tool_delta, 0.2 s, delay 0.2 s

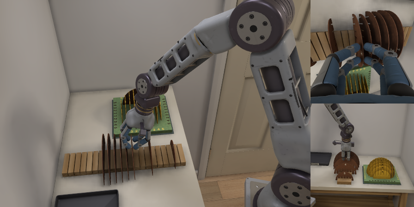R -79 756 703, -28 96 -4, -95 -29 -12, 7, tips 18 -12 146, 18 11 146, -18 11 146, -18 -11 146. Base. Camera 854, 0 64 77, 100 0 0

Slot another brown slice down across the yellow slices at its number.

R500499503500500500501t500501500i500501501m500501500r500500500 B500500500
